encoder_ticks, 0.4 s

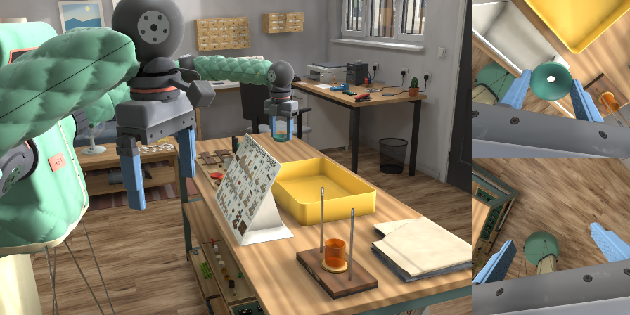R joints 149 81 -120 100 -76 116 -134, 587 -654 520, 0 0 -100, -43 -90 0, 110. L joints 106 46 -100 97 -79 91 -80, 819 243 326, 0 1 -100, 76 -65 0, 57. Torso joints 648. Base. Camera 707 -1216 742, -3 95 -32, 100 2 -5
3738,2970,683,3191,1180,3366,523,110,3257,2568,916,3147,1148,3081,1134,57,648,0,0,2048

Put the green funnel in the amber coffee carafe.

3739,2970,684,3192,1181,3366,524,110,3248,2453,917,3075,1160,3064,1200,47,648,0,0,2048
